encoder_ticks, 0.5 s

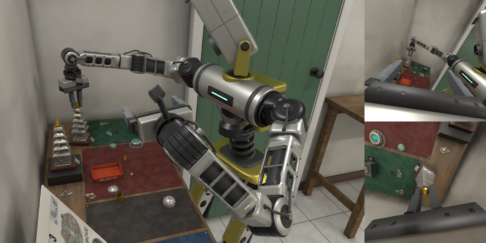R joints 52 78 -40 76 -101 102 -107, 395 -558 181, -2 0 -100, 98 19 -2, 20. L joints 58 31 -20 92 -50 84 -35, 419 89 441, -25 -97 -7, -96 24 12, 110. Torso joints 422. Base. Camera 763 656 750, -54 -70 -46, -81 59 6
2639,2931,1598,2914,902,3208,835,20,2713,2401,1822,3100,1482,3005,1646,110,422,0,0,2048

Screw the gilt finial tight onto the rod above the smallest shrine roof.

2618,2927,1618,2912,899,3207,1552,0,2715,2400,1821,3099,1482,3005,1647,110,422,0,0,2048
